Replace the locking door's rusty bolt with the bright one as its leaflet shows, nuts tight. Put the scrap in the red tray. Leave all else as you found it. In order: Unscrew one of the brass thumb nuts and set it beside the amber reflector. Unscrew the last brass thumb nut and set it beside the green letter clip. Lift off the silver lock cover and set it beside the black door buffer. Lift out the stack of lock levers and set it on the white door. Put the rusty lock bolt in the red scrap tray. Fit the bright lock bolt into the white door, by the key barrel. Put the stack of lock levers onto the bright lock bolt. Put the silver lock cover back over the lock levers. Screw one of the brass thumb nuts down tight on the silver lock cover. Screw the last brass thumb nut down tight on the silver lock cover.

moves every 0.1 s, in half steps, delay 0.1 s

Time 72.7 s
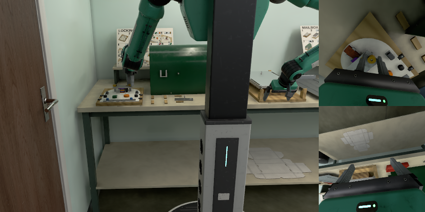C518 R647606599499581559400500499110e719505558 L452613706499600500541500409033e463555613

L498498498500618498500
L498498498500618498500
L498498498498618500500
L498498498498618500500e462474505
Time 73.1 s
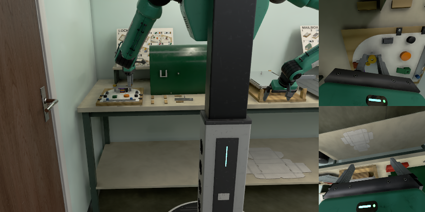C518 R647606599499581559400500499110e719505558 L452613706500600500458500409033e455551613

L498498498500618498500
L498498498500618498500
L500498498500618498500
L498498498500618500500
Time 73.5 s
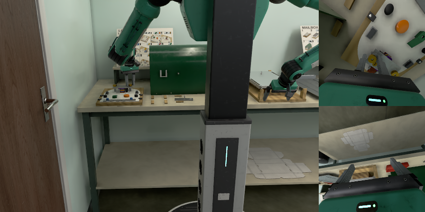C518 R647606599499581559400500499110e719505558 L452613706500600500404500472033e448546613

L498498498500620500500
L498498498500620500500
L498498498500618500500
L500498500500618498500
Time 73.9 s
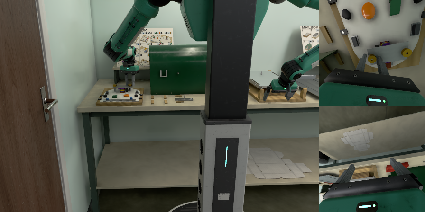C518 R647606599499581559400500499110e719505558 L452613706500600500411500546033e444543614

L498498498498618500500
L498498498500618500500
L500496498500618498500
L498498498500618500500
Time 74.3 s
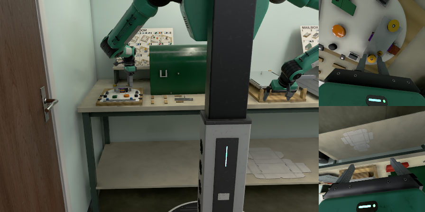C518 R647606599499581559400500499110e719505558 L452613706500600500476500597033e440539615

L500498498500618500500
L500498498500620500500
L498498498500618500500
L498496500500618498500
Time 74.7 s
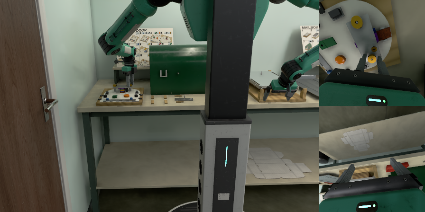C518 R647606599499581559400500499110e719505558 L452613706500600500558500581033e438535616

L498498498498618498500
L498498498500612500500
L500498498500572500500e495484507
hold
